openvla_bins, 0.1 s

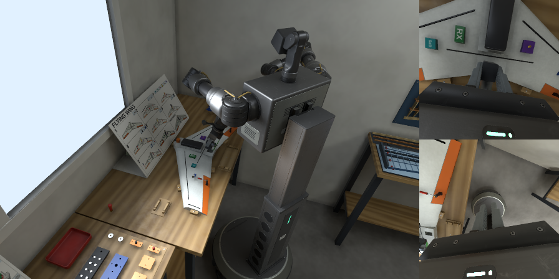R 349 -180 1771, -4 78 62, 97 -10 20, 12. L -4 21 1613, -38 64 67, 37 -57 74, 29. Base. Camera 1116, 4 -78 -62

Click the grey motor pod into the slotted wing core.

128 128 128 128 128 128 27 130 131 133 129 125 126 0 128 128 128
